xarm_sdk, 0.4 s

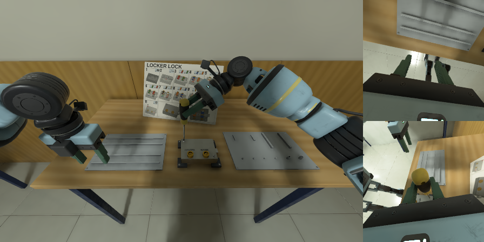R 555 -11 200, -22 81 -55, 97 26 0, 33. L 411 261 126, 0 0 -100, 0 -100 0, 60. Base. Head 0 40. Camera 208 0 443, 77 0 -64, 0 -100 0
right.set_servo_cartesian([554.9, -11.5, 199.8, 179.5, -56.6, 105.6])
right.set_gripper_position(254)
left.set_servo_cartesian([410.5, 260.7, 125.8, 179.9, 0.1, 0.0])
left.set_gripper_position(463)
base.move(0.0, 0.0, 0.0)
head.move(0.1, 40.0)

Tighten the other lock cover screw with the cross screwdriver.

right.set_servo_cartesian([554.9, -11.1, 195.9, 179.5, -56.0, 88.0])
right.set_gripper_position(0)
left.set_servo_cartesian([411.1, 260.8, 125.5, 179.9, 0.1, 0.0])
base.move(0.2, -0.1, 0.0)
